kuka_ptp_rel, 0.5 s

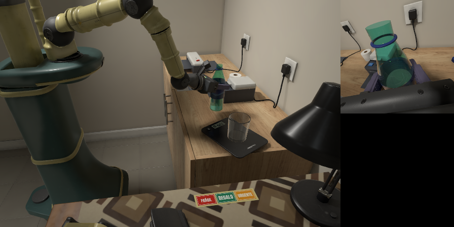R joints 29 69 12 95 131 53 5, 725 -103 949, 89 34 -31, 35 -94 0, 59. Torso joints 785. Camera 406 -1001 1377, 8 85 -52, 99 -11 -4

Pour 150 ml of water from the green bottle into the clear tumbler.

PTP_REL {A1 0.39, A2 -4.70, A3 -0.91, A4 1.76, A5 0.26, A6 -1.36, A7 -1.02}
GRIP(51.7)
